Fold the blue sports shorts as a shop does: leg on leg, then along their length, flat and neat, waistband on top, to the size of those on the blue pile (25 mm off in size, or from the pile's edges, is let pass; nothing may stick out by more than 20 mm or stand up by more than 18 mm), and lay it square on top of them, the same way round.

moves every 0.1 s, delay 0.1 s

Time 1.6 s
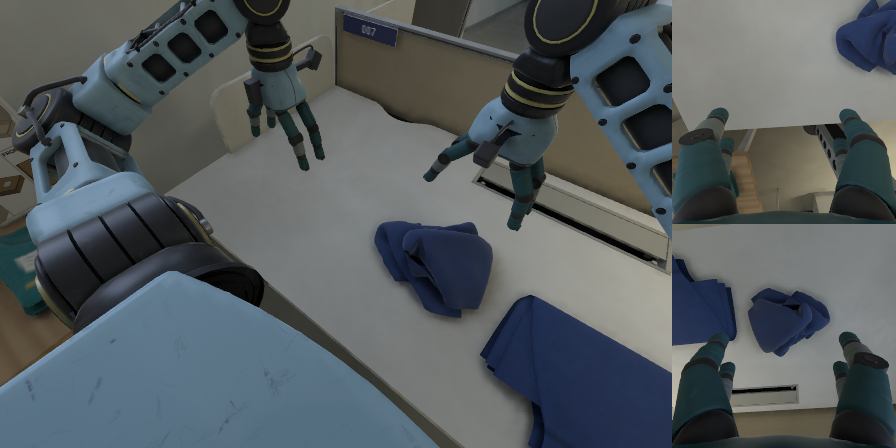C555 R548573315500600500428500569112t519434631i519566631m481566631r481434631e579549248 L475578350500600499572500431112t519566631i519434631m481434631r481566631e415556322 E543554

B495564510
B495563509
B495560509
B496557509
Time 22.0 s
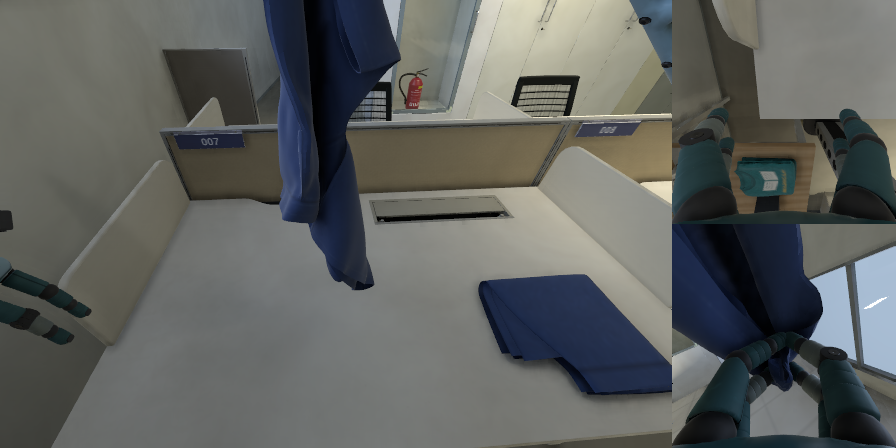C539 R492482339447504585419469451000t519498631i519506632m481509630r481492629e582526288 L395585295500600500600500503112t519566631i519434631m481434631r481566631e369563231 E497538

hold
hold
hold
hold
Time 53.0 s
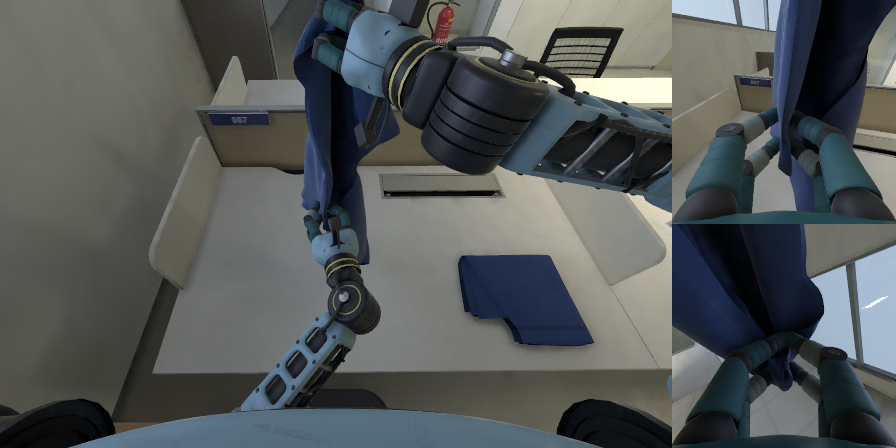C555 R497532342451503587417469455000t519498631i519506632m481509630r481492630e598549287 L491613334476517596597500524000t519504632i519489633m481492633r481508633e451616227 E500555

Li500546463
hold
Lt500471479
Lt499471479
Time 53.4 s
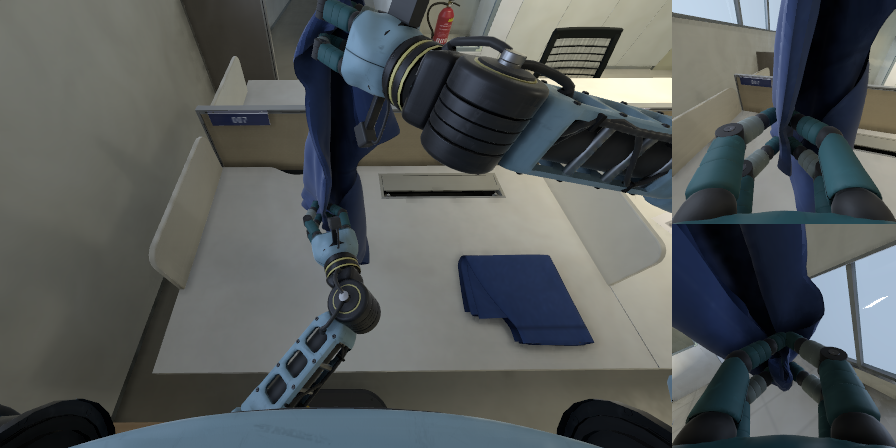C555 R497532343451503587417469455000t519498631i519506632m481509630r481492630e597549287 L491613334476517596597500524000t519502631i519488633m481492633r481508633e451616227 E500555

Li500548462
hold
Lt499473481i500548461
hold
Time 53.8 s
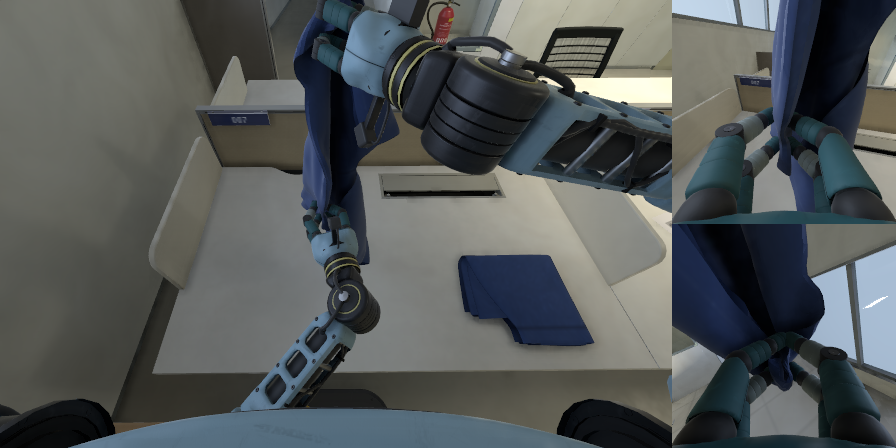C555 R497532342451503587417469455000t519498631i519506632m481509630r481492630e597549287 L491613334476517596597500524000t519500630i519487634m481492633r481507632e451616227 E500555

hold
hold
hold
hold
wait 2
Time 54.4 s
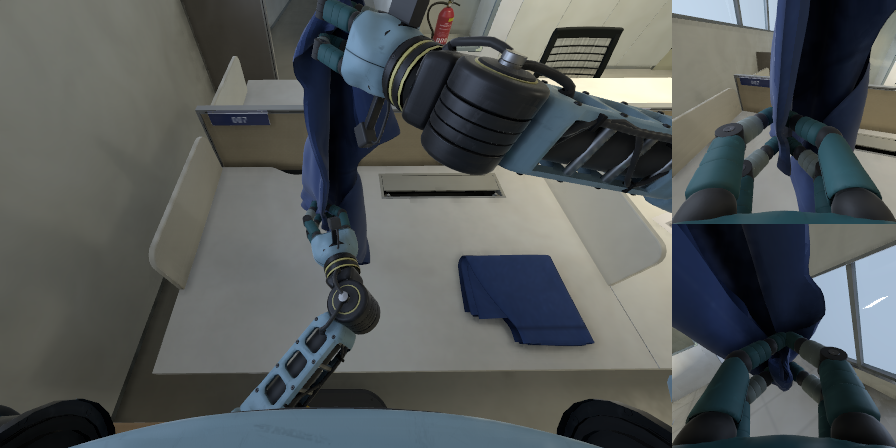C555 R497532342451503587417469455000t519498631i519506632m481509630r481492630e598549287 L491613334476517596597500524000t519500629i519487634m481491633r481507632e451616227 E500555

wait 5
R503499500499501497500 L494494502497503504500e495502503
R508500502499501495500 L489488504495505508500
R512500504498502493500 L484482506494508512500
R513501504498502492500 L483480507493509513500
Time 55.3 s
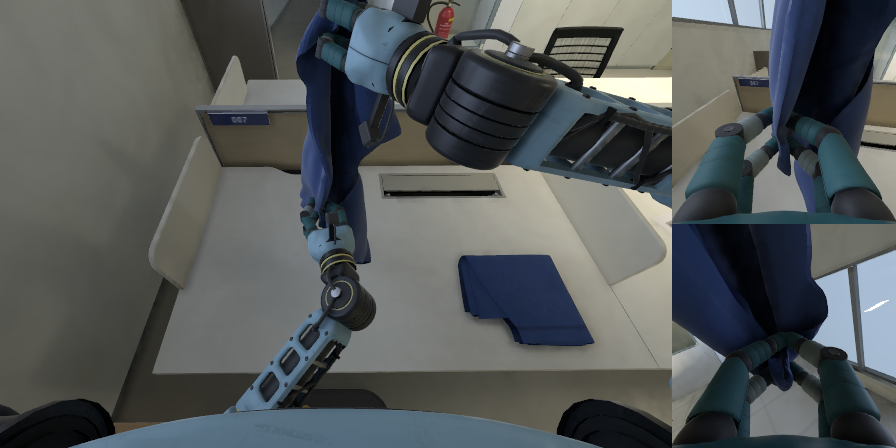C555 R499532343452506588415471455000t519498631i519506632m481509630r481492630e598548286 L489611335479519596598506521000t519500629i519487634m481491633r481507632e450616227 E500555

R513501504497502492500 L483480507493509513500
R513501504497502492500 L483480507493509513500
R513501505497502492500 L483480507493509513500
R513500504497503492500 L483480507493509513500
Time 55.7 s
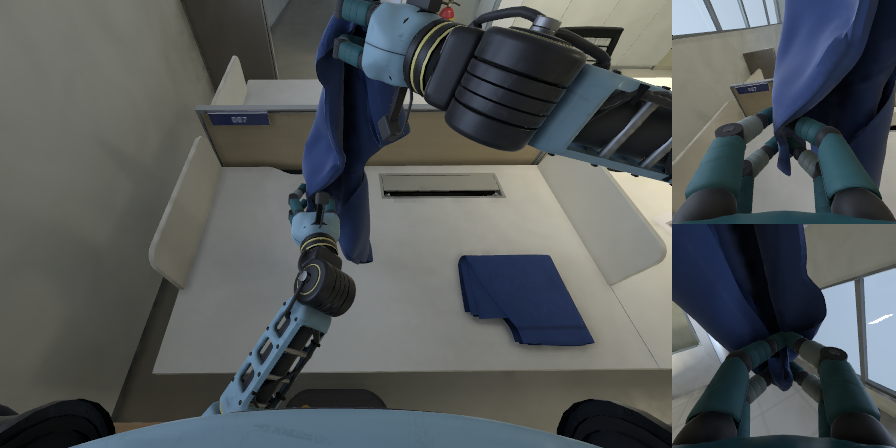C555 R504533345455513588412477458000t519498631i519506632m481509630r481492630e601546284 L484605338485525596597522509000t519499629i519486634m481491633r481507632e447617229 E500555

R513501504498503492500 L483481507493509513500
R513501504498502492500 L483481507494509513500
R513501504498502492500 L483481507494509513500
R513500504497502492500 L483480507493509513500
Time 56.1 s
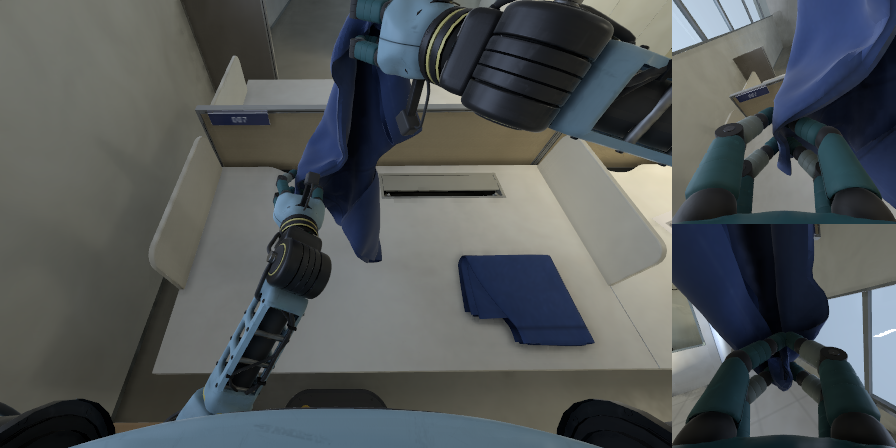C555 R509534347459519589409484461000t519498631i519506632m481509630r481492630e603544282 L479599341491530595593537497000t518499629i519486634m481492633r481507632e444617233 E500555

R513500504497503492500 L483480507493509513500
R513500505497502492500 L483480507493509513500e487498529
R513501504497502492500 L483480507493509513500
R513502504497502492500 L483480507493509513500
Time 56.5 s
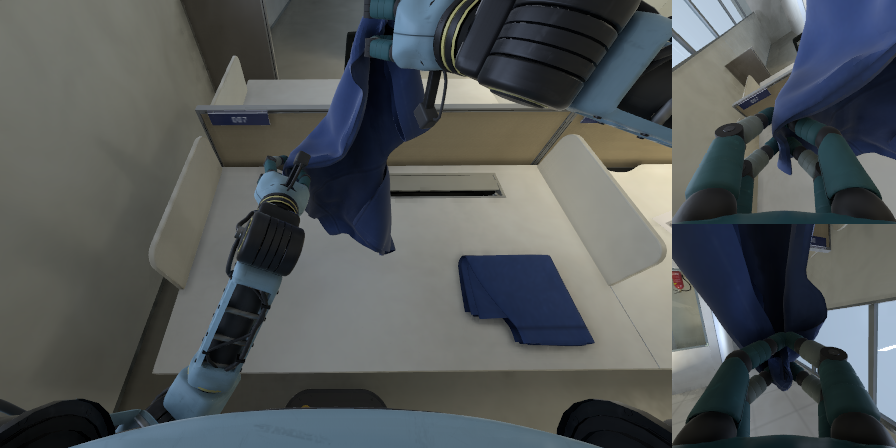C555 R513535349463526589407491464000t519498631i519506632m481508630r481491630e604542280 L474593344496537593585549484000t518499629i519486634m481492633r481507632e440617240 E500555

R513502504498503492500 L484480507492509513500
R513502503498503492500 L485479506493510513500
R513502503497503493500 L486478506493510513500
R513503502495504495500 L487476506494510513500
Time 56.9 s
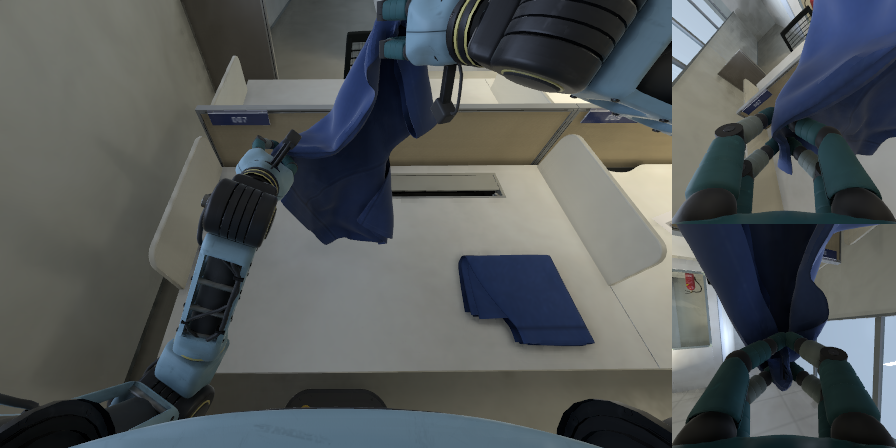C555 R518536350468532589406498467000t519498631i519506632m481508630r481491630e605540279 L469587346500544590575560471000t518499629i519486634m481492633r481507632e437616250 E500555

R513504502494504497500 L488475506495510513500
R513505502494505497500 L489474505496510513500
R513505501494505498500 L490474504497510513500
R514506501494505498500 L491473504497510513500
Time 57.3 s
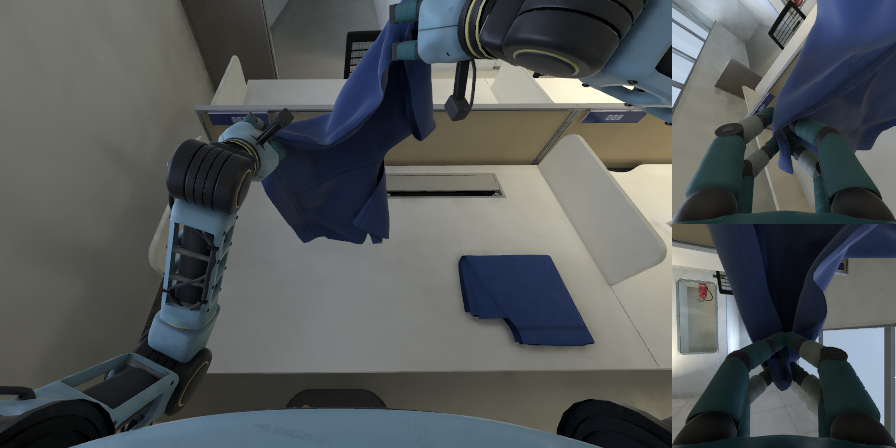C555 R523538352473539588404499471000t519498631i519506632m481508630r481491630e606539278 L465579349503549587561568459000t518499629i519486634m481492633r481507632e435612261 E500555

R514506501493505498500r500537471 L492473504497510513500
R514506501493506498500 L492472504497511513500
R513506501493506498500 L492472504497511513500
R513506501493506498500 L492472504497511513500
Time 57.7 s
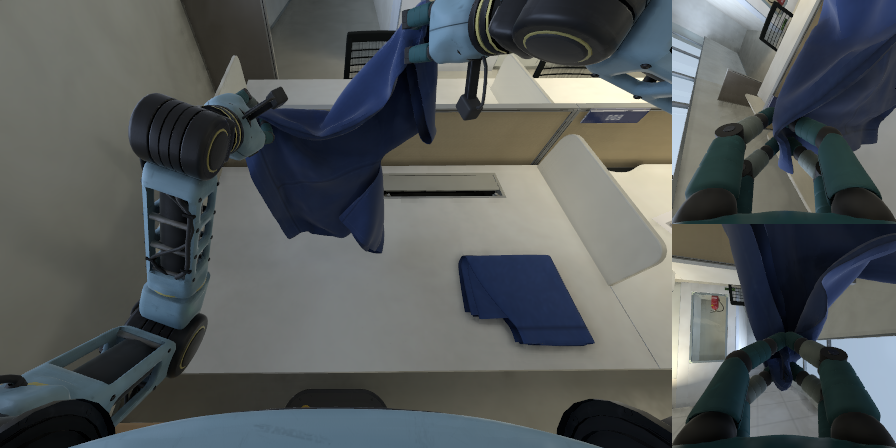C555 R528540352479547586403499477000t519498631i519506632m481508630r481491630e606539277 L463570350506553585544575450000t518499629i519486634m481492633r481507632e433607271 E500555

R513506501494505499500 L492472504496510514500
R513506501494505499500 L492472504496510514500
R513506501494505498500e500496499 L492472504496510514500
R514506501493505498500 L492472503497511513500
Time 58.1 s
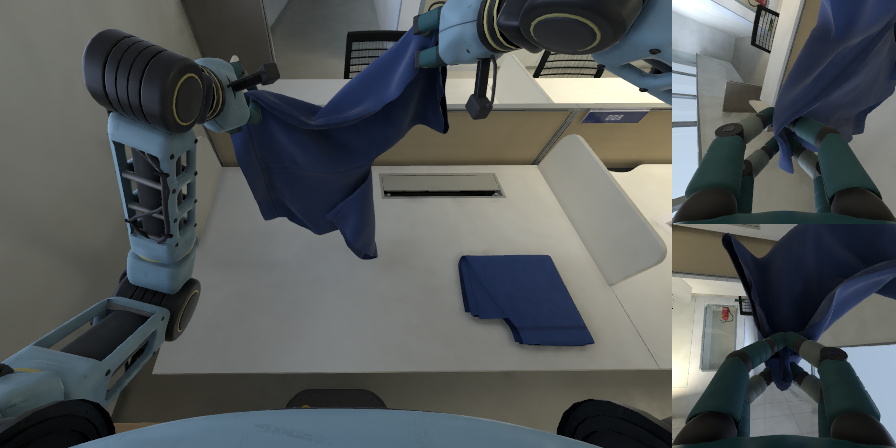C555 R533543353485553583401499483000t519498631i519506632m481508630r481491630e607539277 L460561352507558581526578443000t518499629i519486634m481492633r481507632e432598281 E500555

R513505501493505498500 L492472503497511513500
R513506500493506498500 L492472503497511513500e487468522
R513506501494506498500 L493472504497511513500e474463520
R512506501494505499500 L493474504497510512500e467459517
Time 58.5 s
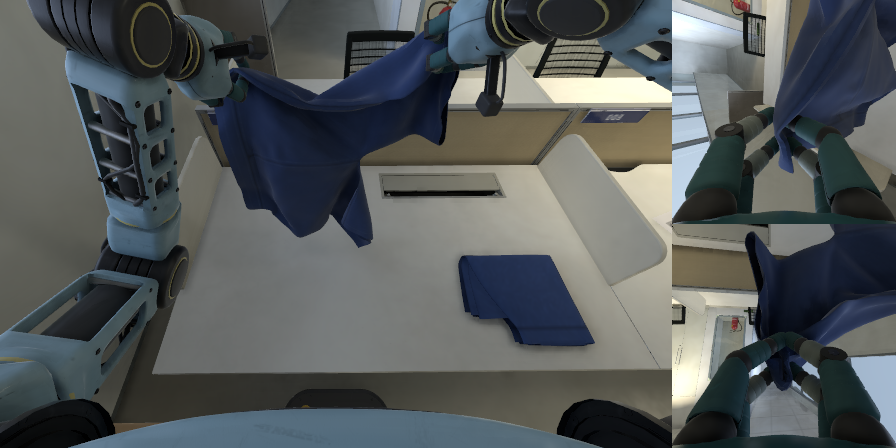C555 R537545354491560579401499489000t519498631i519506632m481508630r481491630e606538277 L458552354508562578506578438000t518499629i519486634m481492633r481507632e429589289 E500555

R509504500496504499500 L493481502498507509500e473469511
L495489500
hold
hold
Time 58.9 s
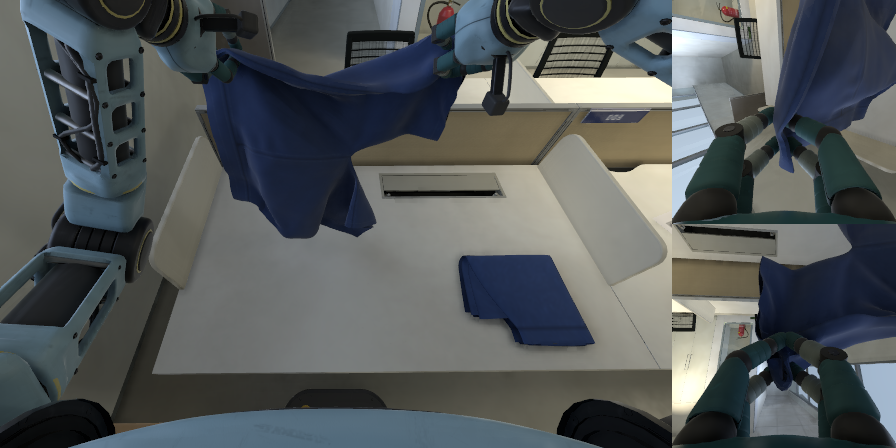C555 R541547354495564577400500493000t519498631i519506632m481508630r481491630e607537277 L457547355507564576493577436000t519499629i519486634m481492633r481507632e421578294 E500555

R500499498500500500500
hold
hold
hold
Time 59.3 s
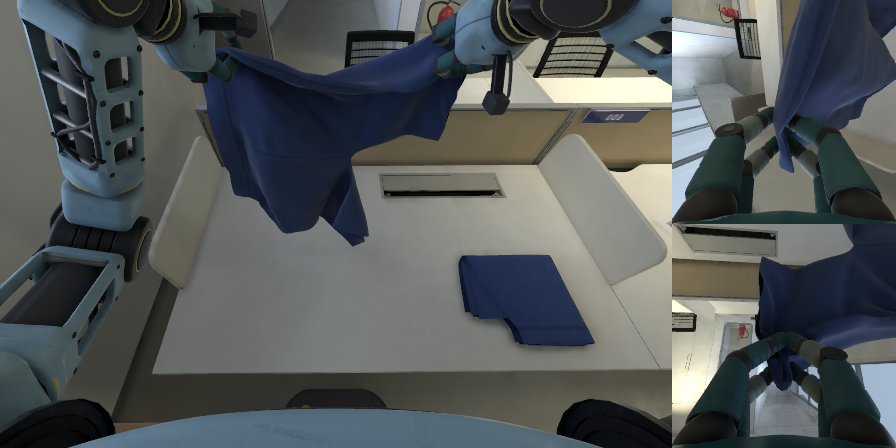C555 R541547354495564577400500493000t519498631i519506632m481508630r481491630e606537277 L457547355507564576493577436000t519499629i519486634m481492633r481507632e420578294 E500555

hold
hold
hold
hold
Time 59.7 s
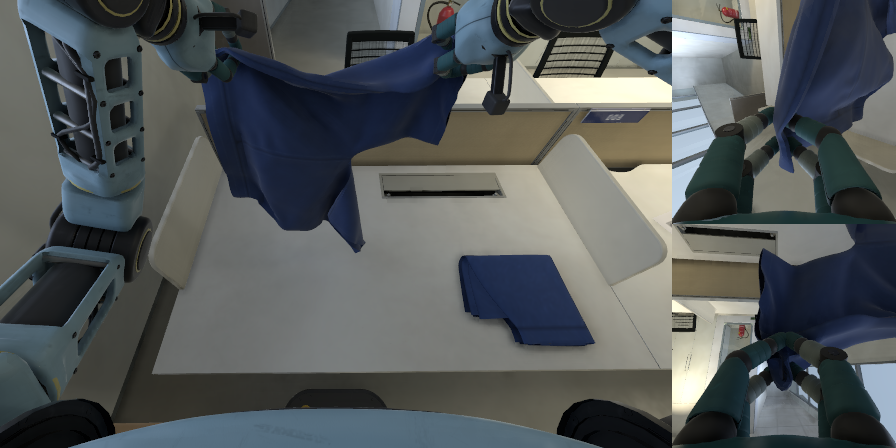C555 R541547354494564577400500493000t519498631i519506632m481508630r481491630e607537277 L457547355507564576493577436000t519499629i519486634m481492633r481507632e420578294 E500555

hold
hold
hold
hold
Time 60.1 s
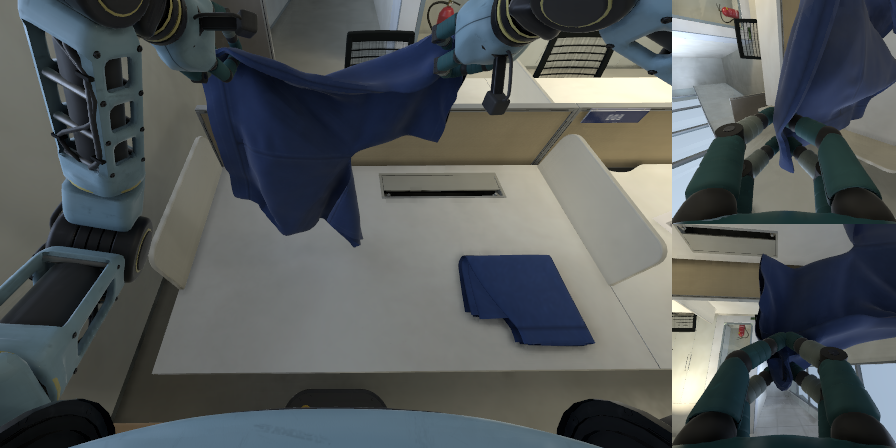C555 R541547354494564577400500493000t519498631i519506632m481508630r481491630e607537277 L457547355507564576493577436000t519499629i519486634m481492633r481507632e420578294 E500555

hold
hold
hold
hold
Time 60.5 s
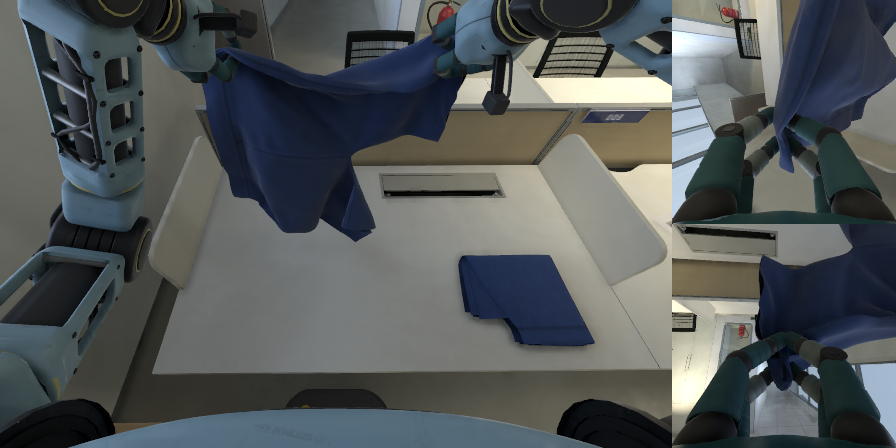C555 R541547354494564577400500493000t519498631i519506632m481508630r481491630e607537277 L457547355507564576493577436000t519499629i519486634m481492633r481507632e420578294 E500555

hold
hold
hold
hold
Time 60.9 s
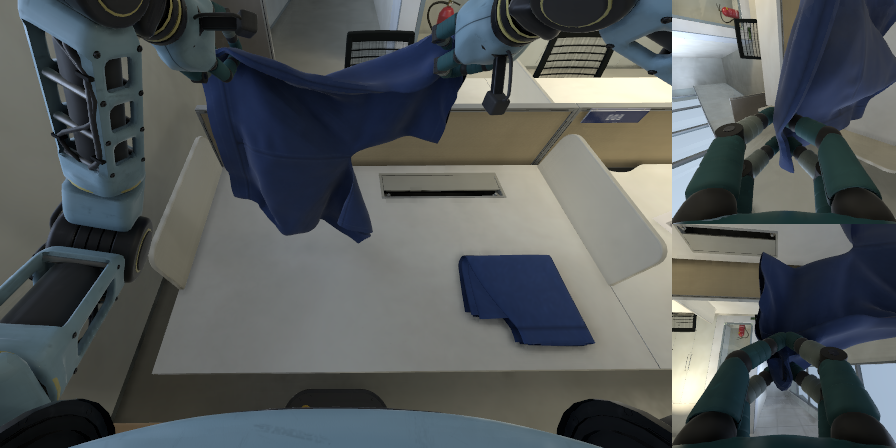C555 R541547354494564577400500493000t519498631i519506632m481508630r481491630e607537277 L457547355507564576493577436000t519499629i519486634m481492633r481507632e420578294 E500555

hold
hold
hold
hold
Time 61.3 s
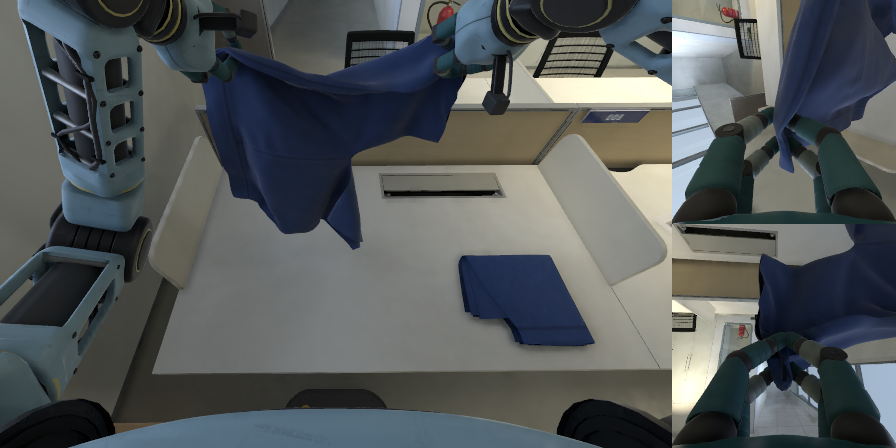C555 R541547354494564577400500493000t519498631i519506632m481508630r481491630e607537277 L457547355507564576493577436000t519499629i519486634m481492633r481507632e420578294 E500555

hold
hold
hold
hold
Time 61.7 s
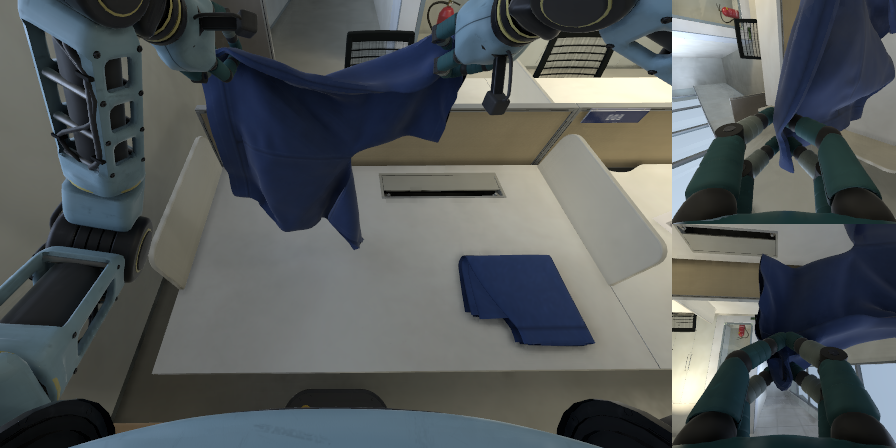C555 R541547354494564577400500493000t519498631i519506632m481508630r481491630e607537277 L457547355507564576493577436000t519499629i519486634m481492633r481507632e420578294 E500555

hold
hold
hold
hold
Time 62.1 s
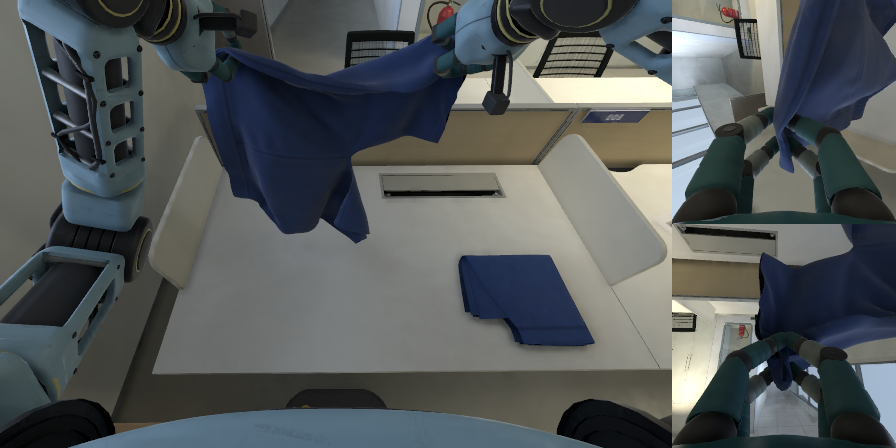C555 R541547354494564577400500493000t519498631i519506632m481508630r481491630e607537277 L457547355507564576493577436000t519499629i519486634m481492633r481507632e420578294 E500555

hold
hold
hold
hold
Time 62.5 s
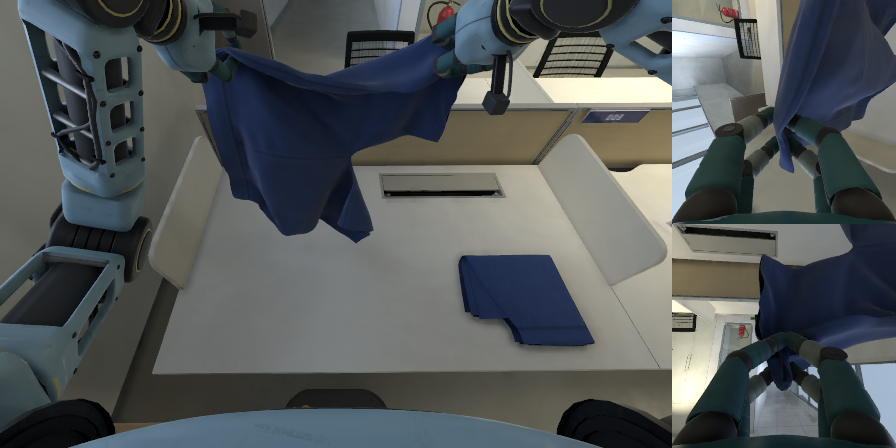C555 R541547354494564577400500493000t519498631i519506632m481508630r481491630e607537277 L457547355507564576493577436000t519499629i519486634m481492633r481507632e420578294 E500555

hold
hold
hold
hold
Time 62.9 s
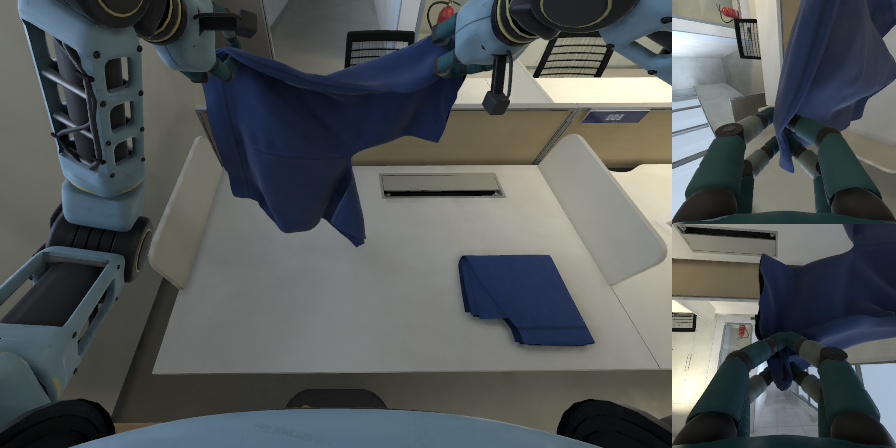C555 R541547354494564577400500493000t519498631i519506632m481508630r481491630e607537277 L457547355507564576493577436000t519499629i519486634m481492633r481507632e420578294 E500555

hold
hold
hold
hold
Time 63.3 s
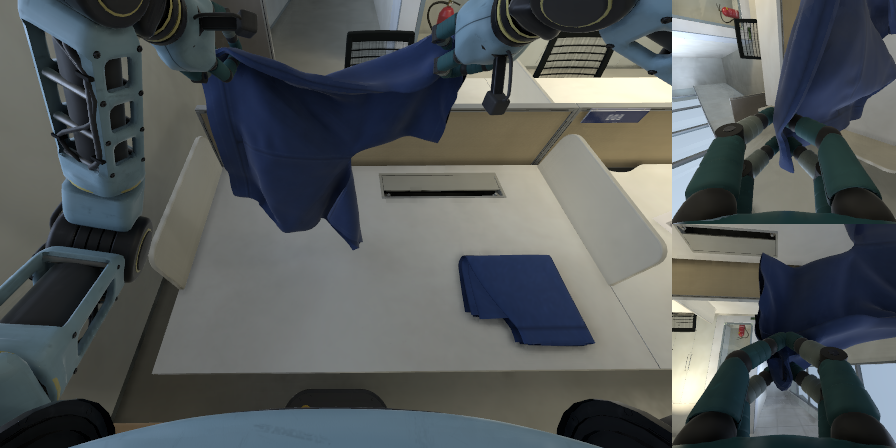C555 R541547354494564577400500493000t519498631i519506632m481508630r481491630e607537277 L457547355507564576493577436000t519499629i519486634m481492633r481507632e420578294 E500555

hold
hold
hold
hold
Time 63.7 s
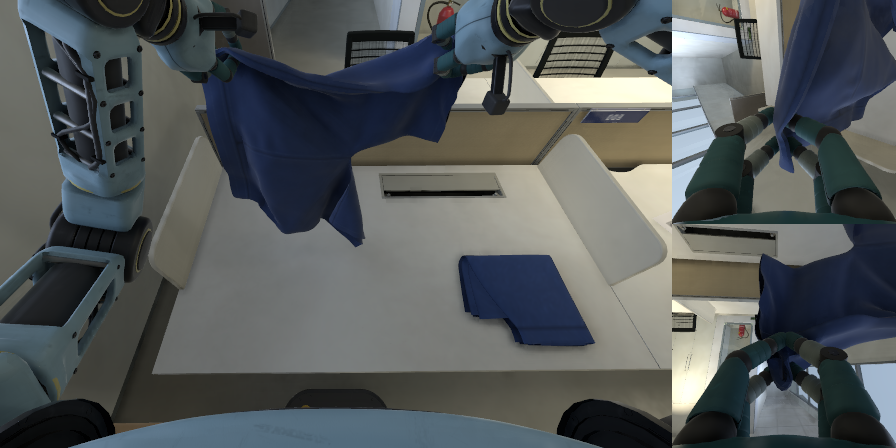C555 R541547354494564577400500493000t519498631i519506632m481508630r481491630e607537277 L457547355507564576493577436000t519499629i519486634m481492633r481507632e420578294 E500555

hold
hold
hold
hold
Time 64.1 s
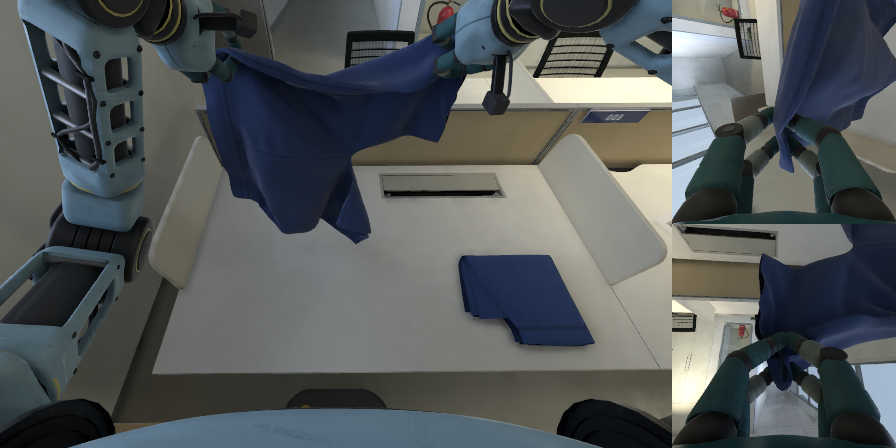C555 R541547354494564577400500493000t519498631i519506632m481508630r481491630e607537277 L457547355507564576493577436000t519499629i519486634m481492633r481507632e420578294 E500555

hold
hold
hold
hold
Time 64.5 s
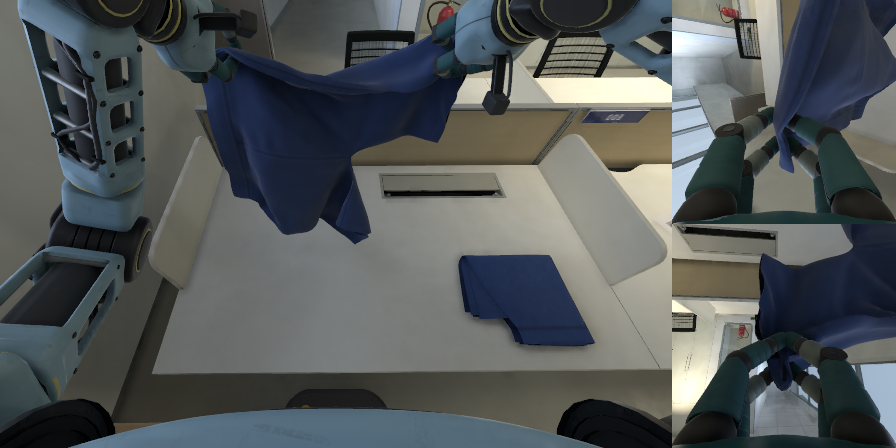C555 R541547354494564577400500493000t519498631i519506632m481508630r481491630e607537277 L457547355507564576493577436000t519499629i519486634m481492633r481507632e420578294 E500555

hold
hold
hold
hold
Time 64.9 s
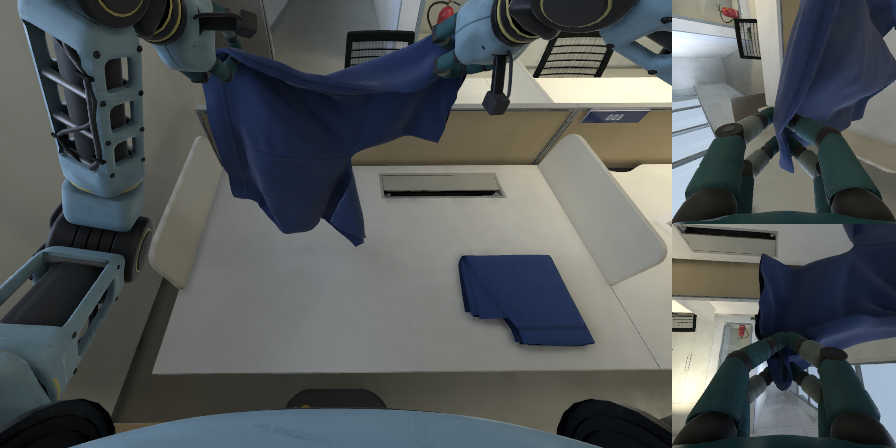C555 R541547354494564577400500493000t519498631i519506632m481508630r481491630e607537277 L457547355507564576493577436000t519499629i519486634m481492633r481507632e420578294 E500555

hold
hold
hold
hold
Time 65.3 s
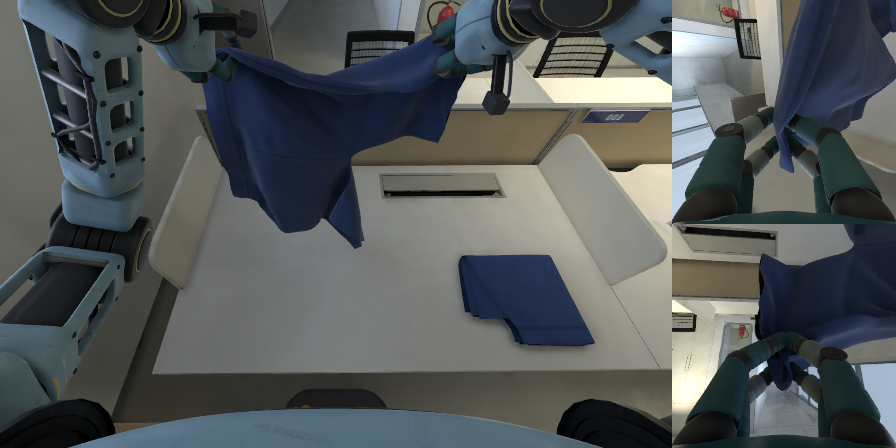C555 R541547354494564577400500493000t519498631i519506632m481508630r481491630e607537277 L457547355507564576493577436000t519499629i519486634m481492633r481507632e420578294 E500555

hold
hold
hold
hold
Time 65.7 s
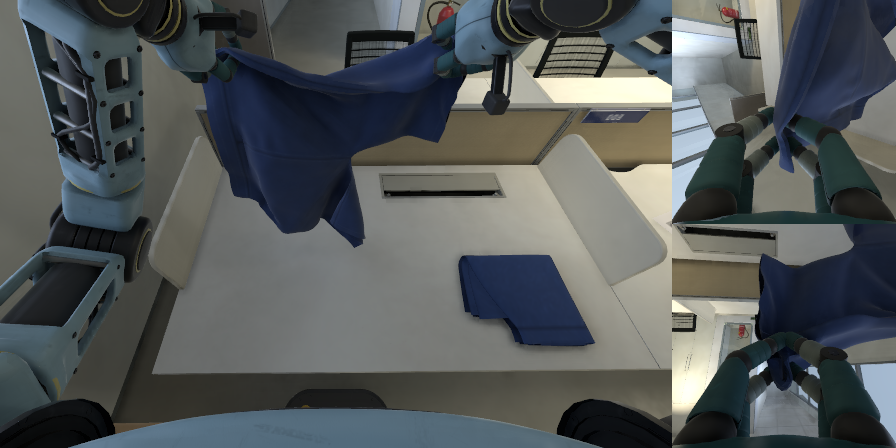C555 R541547354494564577400500493000t519498631i519506632m481508630r481491630e607537277 L457547355507564576493577436000t519499629i519486634m481492633r481507632e420578294 E500555

hold
hold
hold
hold
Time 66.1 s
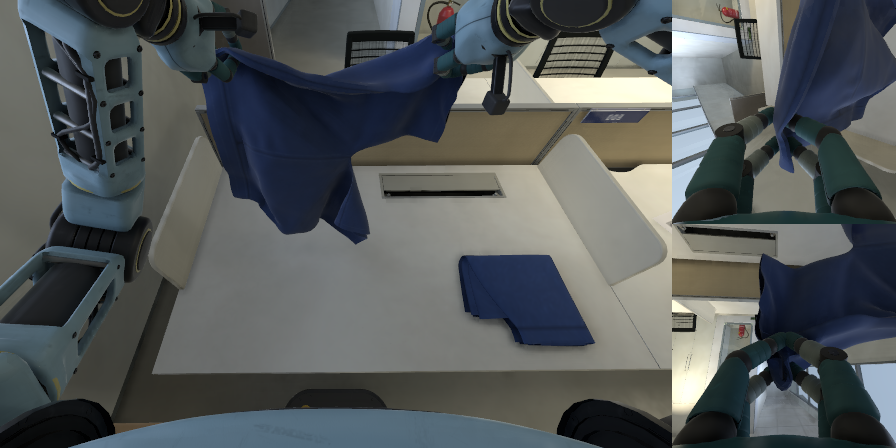C555 R541547354494564577400500493000t519498631i519506632m481508630r481491630e607537277 L457547355507564576493577436000t519499629i519486634m481492633r481507632e420578294 E500555

hold
hold
B497500500
B486500500
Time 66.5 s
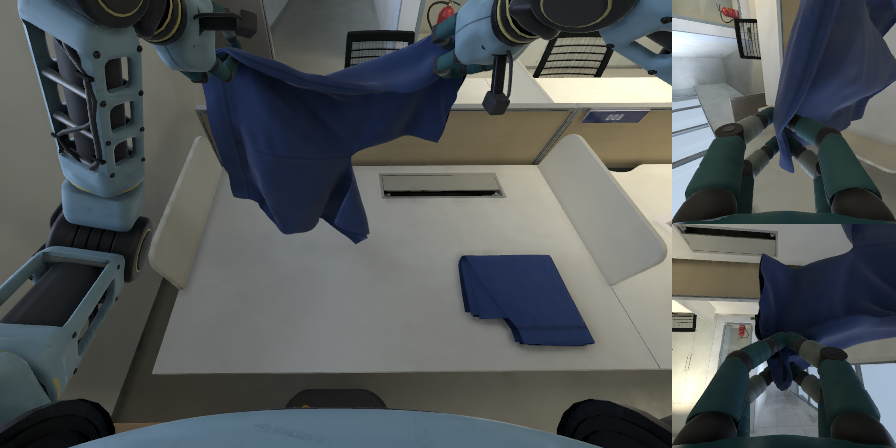C555 R541547354494564577400500493000t519498631i519506632m481508630r481491630e607537277 L457547355507564576493577436000t519499629i519486634m481492633r481507632e420578294 E500555

B470500500
B455500501
B447500501
B445500501
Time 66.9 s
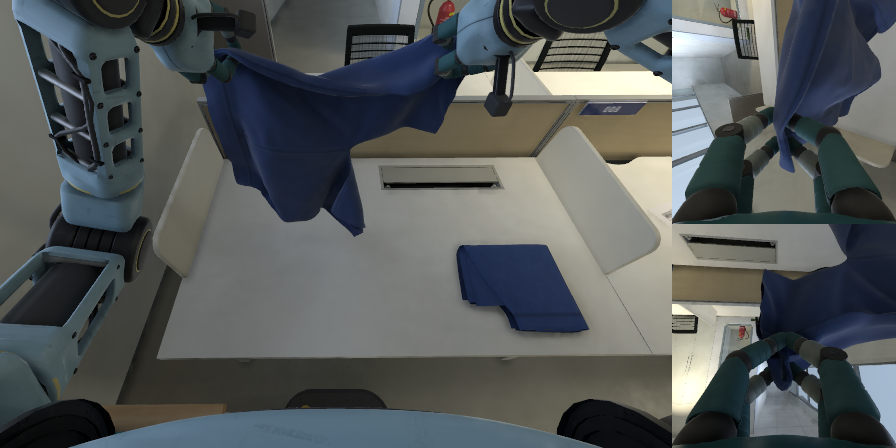C556 R541547352494564576400500493000t519498631i519506632m481508630r481491630e607537276 L457547353507564576493576436000t519499629i519486634m481492633r481507632e420578294 E500555

B451500501
B463500501
B480500500
hold
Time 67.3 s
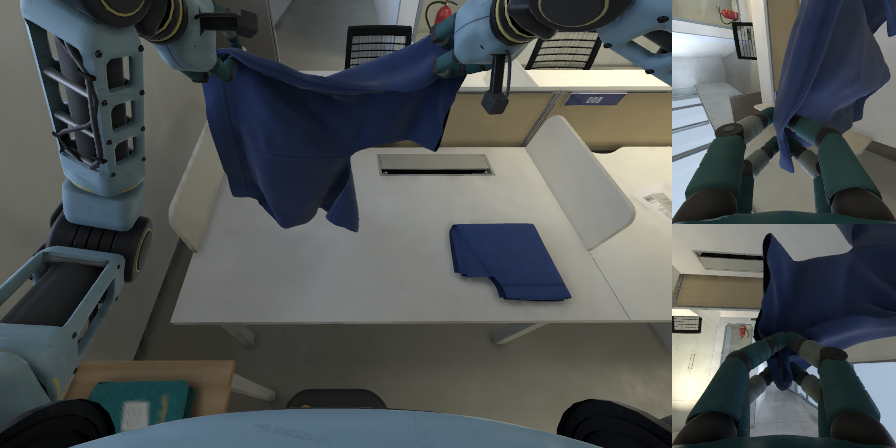C555 R541546355494563577400500493000t519498631i519506632m481508630r481491630e606538282 L457546356507564577493577437000t519499629i519486634m481492633r481507632e421578299 E500555

hold
hold
hold
hold
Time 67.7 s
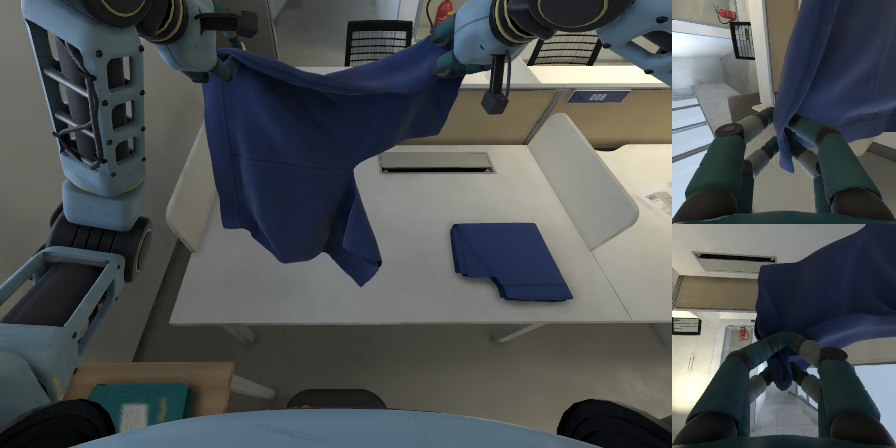C556 R541547354494564576400500493000t519498631i519506632m481508630r481491630e606537275 L457547355507565576493576436000t519499629i519486634m481492633r481507632e420578292 E500555

hold
hold
hold
hold
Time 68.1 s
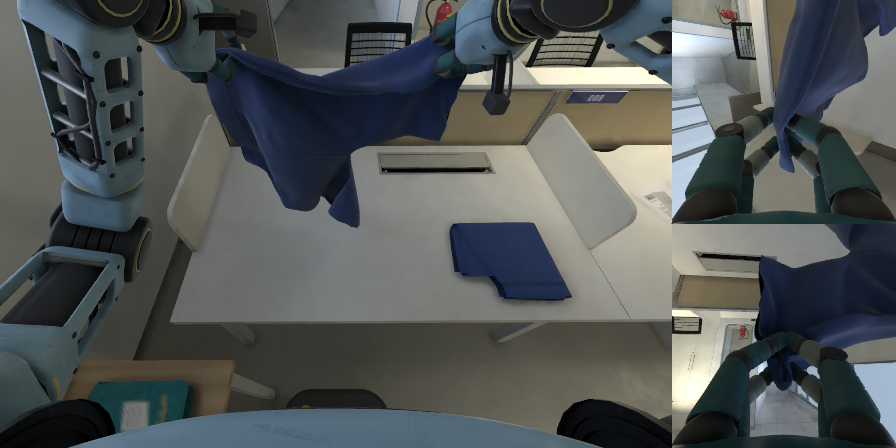C555 R541546354495564577400500493000t519498631i519506632m481508630r481491630e607537277 L457547355507564576493577436000t519499629i519486634m481492633r481507632e420578295 E500555

hold
hold
hold
hold
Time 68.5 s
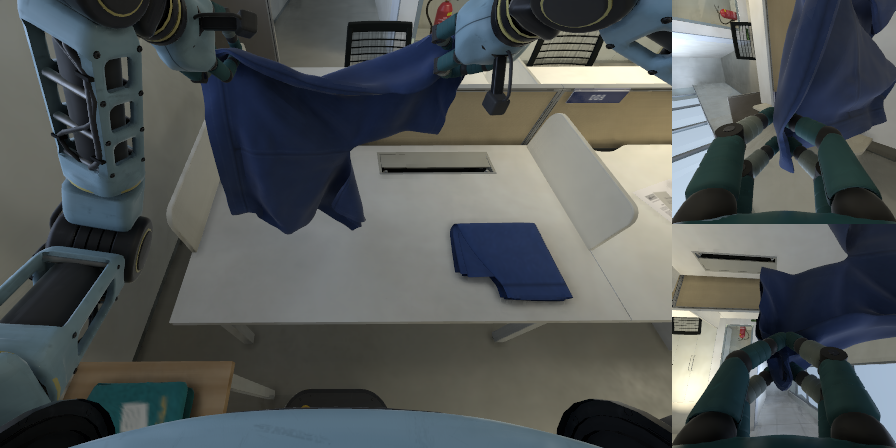C555 R541547354495564577400500493000t519498631i519506632m481508630r481491630e607537276 L457547355507564576493577436000t519499629i519486634m481492633r481507632e420578294 E500555

hold
hold
hold
hold
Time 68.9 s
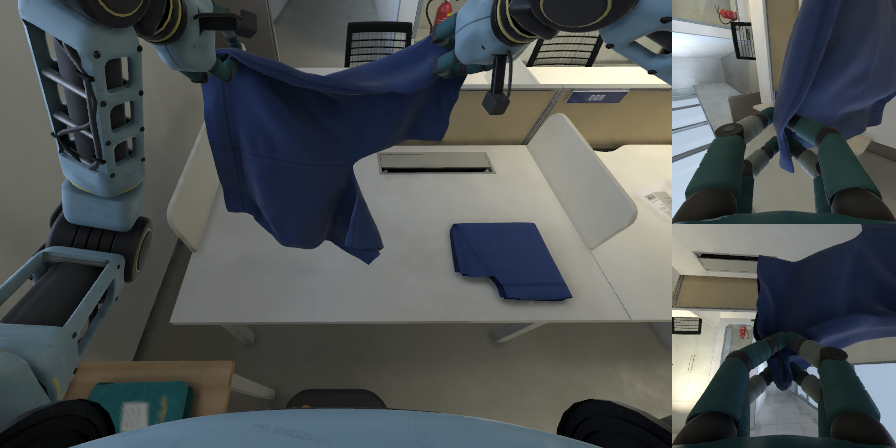C555 R541547354494564577400500493000t519498631i519506632m481508630r481491630e606537277 L457547355507564576493577436000t519499629i519486634m481492633r481507632e420578294 E500555

hold
hold
hold
hold
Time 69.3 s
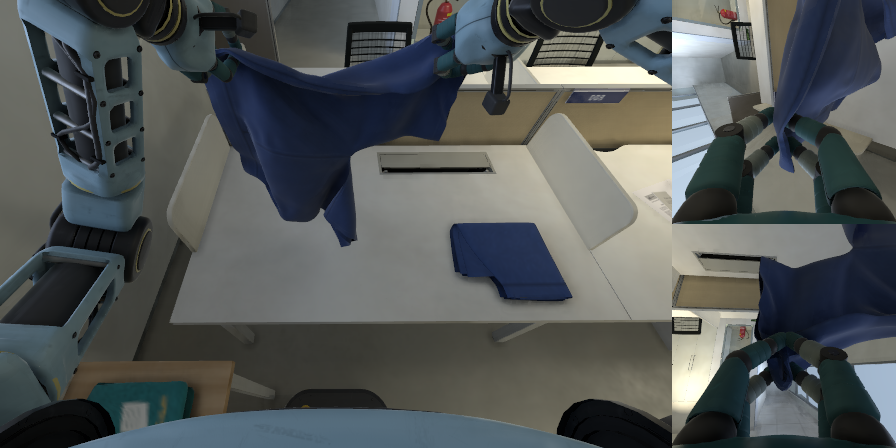C555 R541547354494564577400500493000t519498631i519506632m481508630r481491630e606537277 L457547355507564576493577436000t519499629i519486634m481492633r481507632e420578294 E500555

hold
hold
hold
hold
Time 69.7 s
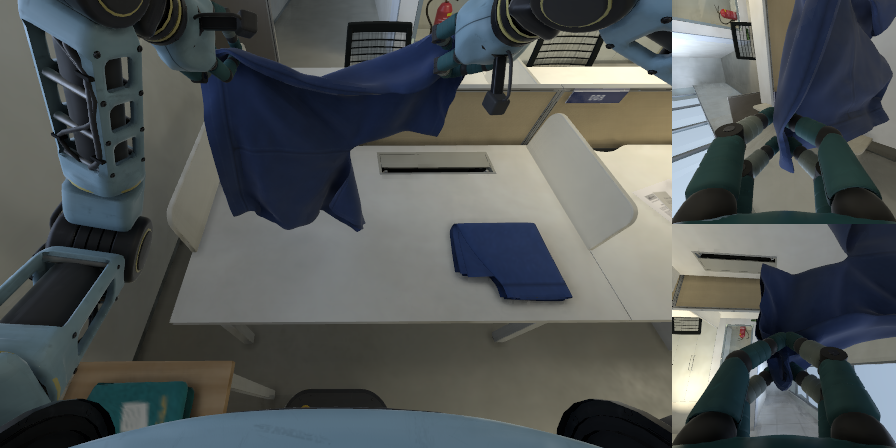C555 R541547354494564577400500493000t519498631i519506632m481508630r481491630e606537277 L457547355507564576493577436000t519499629i519486634m481492633r481507632e420578294 E500555

hold
hold
hold
hold
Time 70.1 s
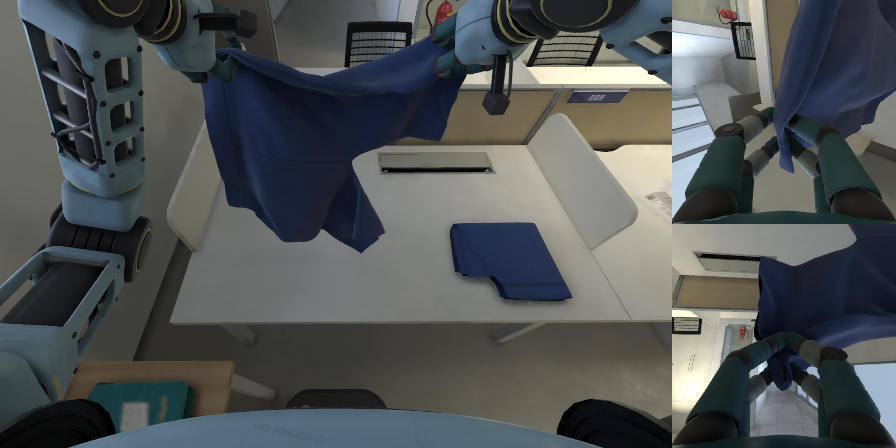C555 R541547354494564577400500493000t519498631i519506632m481508630r481491630e607537277 L457547355507564576493577436000t519499629i519486634m481492633r481507632e420578294 E500555

hold
hold
hold
hold
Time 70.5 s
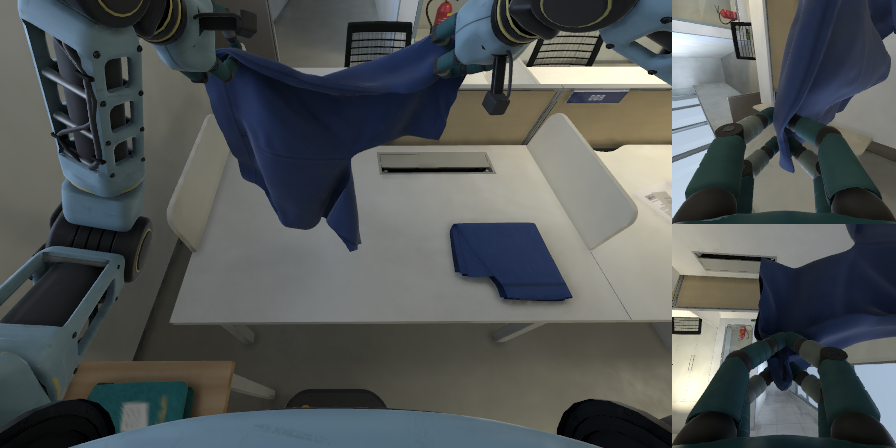C555 R541547354494564577400500493000t519498631i519506632m481508630r481491630e606537277 L457547355507564576493577436000t519499629i519486634m481492633r481507632e420578294 E500555

hold
hold
hold
hold
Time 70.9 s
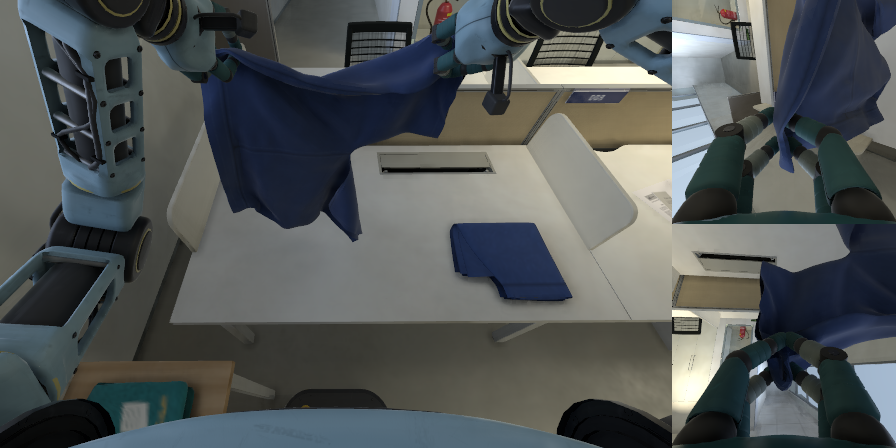C555 R541547354495564577400500493000t519498631i519506632m481508630r481491630e606537277 L457547355507564576493577436000t519499629i519486634m481492633r481507632e420578294 E500555

hold
hold
hold
hold
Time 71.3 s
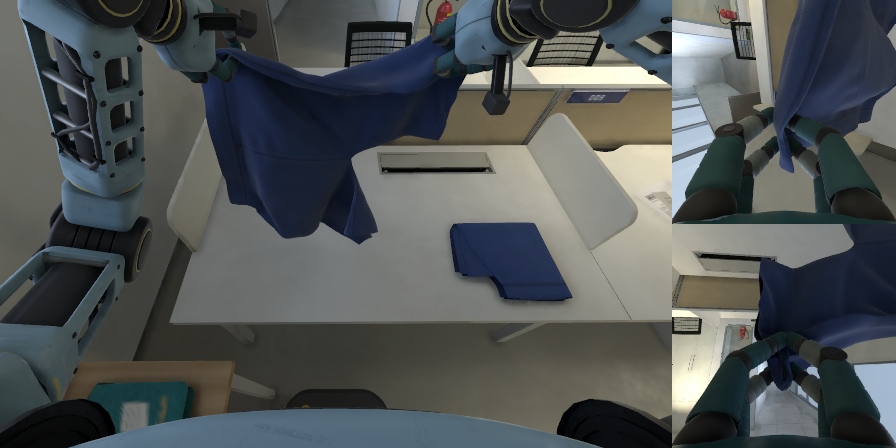C555 R541547354495564577400500493000t519498631i519506632m481508630r481491630e606537277 L457547355507564576493577436000t519499629i519486634m481492633r481507632e420578294 E500555

hold
hold
hold
hold
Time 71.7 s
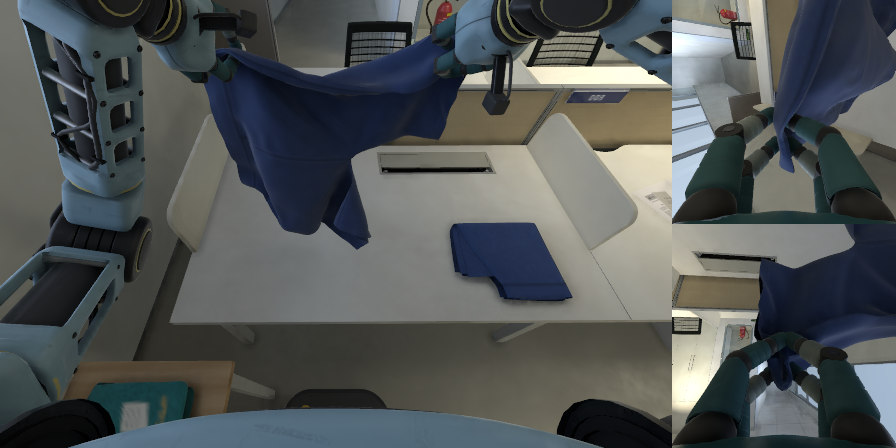C555 R541547354494564577400500493000t519498631i519506632m481508630r481491630e606537277 L457547355507564576493577436000t519499629i519486634m481492633r481507632e420578294 E500555

hold
hold
hold
hold
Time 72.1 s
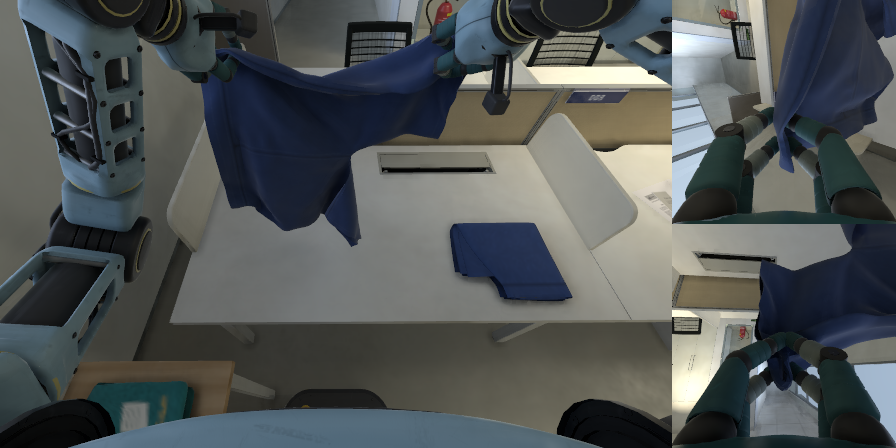C555 R541547354495564577400500493000t519498631i519506632m481508630r481491630e606537277 L457547355507564576493577436000t519499629i519486634m481492633r481507632e420578294 E500555

hold
hold
hold
hold
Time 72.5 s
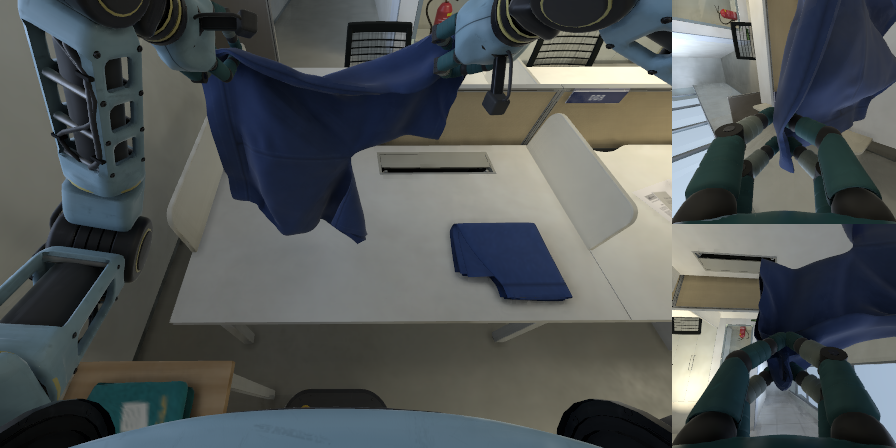C555 R541547354495564577400500493000t519498631i519506632m481508630r481491630e606537277 L457547355507564576493577436000t519499629i519486634m481492633r481507632e420578294 E500555

hold
hold
hold
hold
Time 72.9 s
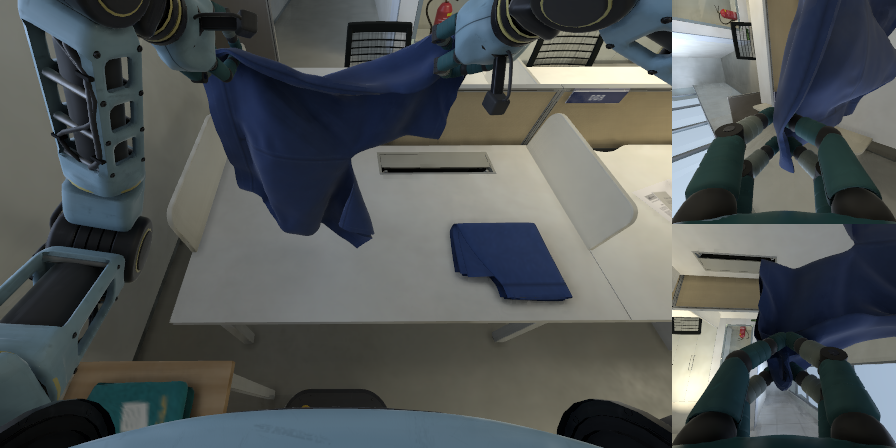C555 R541547354494564577400500493000t519498631i519506632m481508630r481491630e606537277 L457547355507564576493577436000t519499629i519486634m481492633r481507632e420578294 E500555

hold
hold
hold
hold
